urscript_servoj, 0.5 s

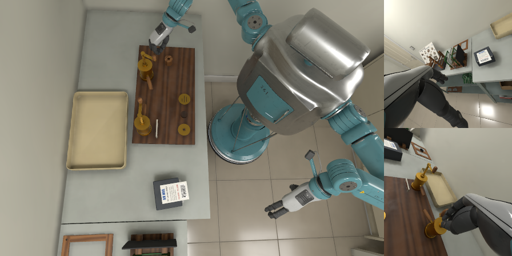R joints 78 112 -64 130 82 -59 32, 364 -461 237, 0 0 -100, 99 -13 0, 0, tips 16 44 123, 21 57 124, 4 50 125. L joints 129 69 -91 126 85 -86 57, 441 279 337, 0 0 -100, -100 0 0, 96, tips 15 12 123, 21 -106 124, 4 -106 125. Torso joints 297. Base. Camera 725 49 1142, -25 -17 -95, -76 65 9
servoj([1.3690, 1.9610, -1.1092, 2.2715, 1.4363, -1.0343, 0.5604]) # right
rq_move(255) # right
set_thumb([0.016, 0.044, 0.123]) # right
set_index([0.021, 0.057, 0.124]) # right
set_middle([0.004, 0.050, 0.125]) # right
servoj([2.2519, 1.2031, -1.5907, 2.1966, 1.4762, -1.5010, 0.9984]) # left
rq_move(0) # left
set_thumb([0.015, 0.012, 0.123]) # left
set_index([0.021, -0.106, 0.124]) # left
set_middle([0.004, -0.106, 0.125]) # left
set_torso([0.297])
set_base([0.000, 0.000, 0.0000])

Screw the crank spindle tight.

servoj([1.4035, 1.9224, -1.0850, 2.1336, 1.5983, -1.0554, 0.2790]) # right
rq_move(142) # right
set_thumb([0.015, 0.018, 0.124]) # right
set_index([0.021, 0.076, 0.125]) # right
set_middle([0.004, 0.076, 0.126]) # right
servoj([2.2527, 1.2028, -1.5901, 2.1962, 1.4771, -1.5018, 0.9983]) # left
